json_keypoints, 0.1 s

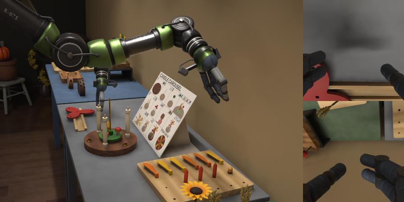R 818 -243 387, 45 -28 -85, -11 93 -36, 19, tips 0 -19 146, 12 18 146, -12 18 147. L 407 547 75, -5 -6 -100, 18 -98 5, 75, tips 0 47 145, 12 -46 147, -12 -45 147. Base. Camera 539 -1180 685, 7 95 -32, 100 -7 3
{"right": {"points": [763.9, -209.6, 488.9, 819.6, -261.0, 393.8, 815.5, -224.3, 379.7], "thumb": [0.0, -18.8, 145.6], "index": [11.5, 17.6, 146.2], "middle": [-11.5, 18.0, 146.6]}, "left": {"points": [413.2, 553.9, 194.2, 415.1, 500.3, 76.7, 398.2, 594.0, 72.4], "thumb": [0.0, 46.7, 145.4], "index": [11.5, -45.8, 146.8], "middle": [-11.5, -45.3, 146.6]}, "base": [0.0, 0.0, 0.000]}

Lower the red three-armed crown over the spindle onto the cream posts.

{"right": {"points": [764.0, -209.8, 488.8, 819.7, -261.1, 393.7, 815.5, -224.5, 379.7], "thumb": [0.0, -19.1, 146.4], "index": [11.5, 17.9, 146.3], "middle": [-11.5, 17.5, 146.6]}, "left": {"points": [361.4, 586.7, 184.7, 368.0, 536.9, 65.7, 348.2, 630.5, 63.9], "thumb": [0.0, 47.5, 145.4]}}
